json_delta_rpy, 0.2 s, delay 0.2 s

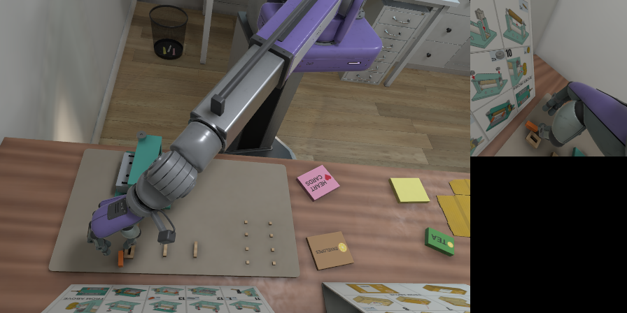R 554 -590 101, 12 -1 -99, -4 -100 0, 23, tips 15 29 122, 24 66 123, 7 66 123, -9 32 78, -18 32 70. Base. Camera 800 -519 766, -53 27 -81, 23 96 18

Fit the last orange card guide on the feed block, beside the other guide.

{"arm": {"position": {"x": -0.5, "y": 0.2, "z": -10.0}, "grip": 0.25}}
